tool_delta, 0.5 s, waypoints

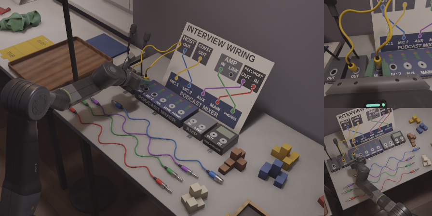R -38 883 1211, 60 53 60, 71 0 -71, 18. Base. Camera 974, 2 65 76, 100 -4 0

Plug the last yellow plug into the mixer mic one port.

R490500506500500500482 B500500500
